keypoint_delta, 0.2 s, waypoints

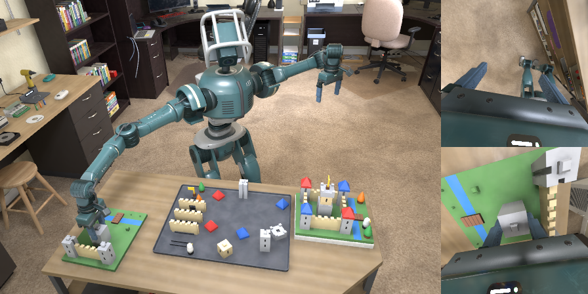R -510 932 829, 0 100 -1, -25 -1 -97, 49. L 460 691 1377, 1 100 0, -84 0 -55, 110. Base. Camera 1006, -3 57 82, 100 5 0

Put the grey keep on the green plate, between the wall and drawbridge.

R500500500502500510497500490 L500499500 B500500500
